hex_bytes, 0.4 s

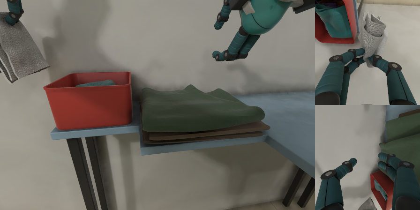R 145 -10 365, -12 43 89, 7 90 -43, 50, tips 0 -34 145, 12 33 147, -12 33 147. L -333 -55 369, -7 88 47, -99 0 -14, 2, tips 0 8 144, 12 -14 144, -12 -9 147. Base. Head -8 23. Camera 980, 0 39 92, 100 0 0

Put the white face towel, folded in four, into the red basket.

80080080080080080099E8008008008008008008008008008387E88ED7FB842805FFF800800800800800800800800800800800800800800
